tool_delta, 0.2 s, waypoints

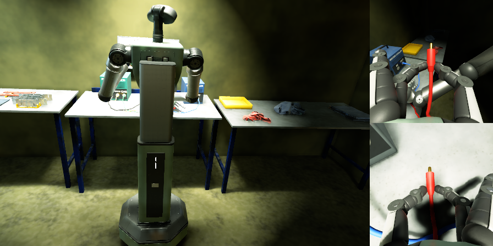R -40 802 2130, 31 78 55, 87 1 -50, 13, tips 0 -17 144, 23 99 132, 0 13 146, -23 100 131. L -119 383 1861, 91 18 37, 37 7 -93, 10, tips 0 14 144, 23 -88 140, 0 -14 146, -23 -86 142. Base. Camera 1669, 3 41 91, 100 -7 0

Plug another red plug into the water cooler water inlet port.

R499503504499500500487t500526486i500494504m500464476r500494505 L500499500500500500490t500476488i500501501m500539475r500498498 B500500500
